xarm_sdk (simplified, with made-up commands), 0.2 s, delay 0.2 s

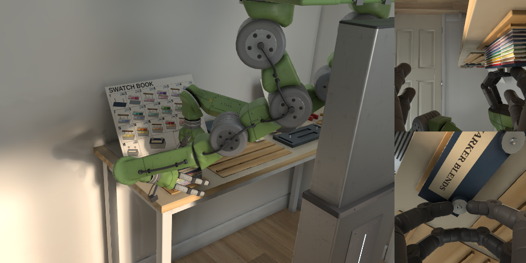R 447 119 50, 4 -5 -100, 77 63 0, 13, tips 18 -15 130, 18 15 131, -18 5 129, -18 -5 129. L 321 213 74, 7 -91 -40, 100 7 3, 126, tips 19 72 146, 18 -72 147, -18 -71 147, -18 71 147. Base. Camera -591 863 711, 74 -55 -39, -58 -82 4
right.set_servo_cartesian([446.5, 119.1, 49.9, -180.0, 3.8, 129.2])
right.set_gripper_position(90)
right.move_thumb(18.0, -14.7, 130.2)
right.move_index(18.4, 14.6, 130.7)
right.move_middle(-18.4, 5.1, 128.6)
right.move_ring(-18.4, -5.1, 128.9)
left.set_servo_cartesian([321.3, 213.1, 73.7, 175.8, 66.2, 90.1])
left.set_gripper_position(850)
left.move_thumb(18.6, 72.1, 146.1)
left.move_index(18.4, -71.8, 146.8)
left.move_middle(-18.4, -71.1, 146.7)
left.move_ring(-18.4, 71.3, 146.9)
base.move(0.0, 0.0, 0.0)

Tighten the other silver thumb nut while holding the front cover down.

right.set_servo_cartesian([445.3, 118.2, 49.2, -180.2, 4.1, 121.2])
right.set_gripper_position(0)
right.move_thumb(18.8, 0.1, 120.7)
right.move_index(19.4, -8.2, 115.5)
right.move_middle(-18.4, -14.7, 114.2)
right.move_ring(-18.4, 14.9, 114.4)
left.set_servo_cartesian([320.0, 212.5, 70.4, 180.0, 66.2, 93.9])
left.set_gripper_position(838)
left.move_thumb(22.5, 68.7, 147.0)
left.move_index(18.4, -71.7, 146.9)
left.move_middle(-18.4, -70.8, 146.8)
left.move_ring(-18.4, 71.2, 147.0)
